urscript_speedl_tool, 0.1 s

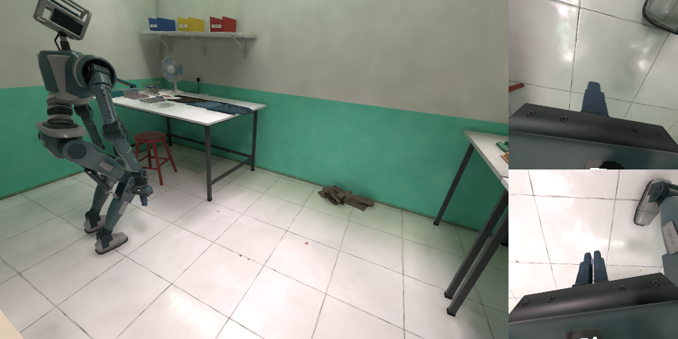R -617 855 1233, 0 100 1, -97 0 23, 5. L -1126 918 1721, 0 100 0, -50 0 -87, 0. Base. Camera 1233, 2 43 90, 100 -5 0

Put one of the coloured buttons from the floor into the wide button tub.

speedl(in_tool([0.000, 0.000, 0.000, 0.00, 0.00, 0.00]), a=5) # right
rq_move(239) # right
speedl(in_tool([0.000, 0.000, 0.000, 0.00, 0.00, 0.00]), a=5) # left
rq_move(255) # left
set_base([-0.043, 0.075, 0.22])
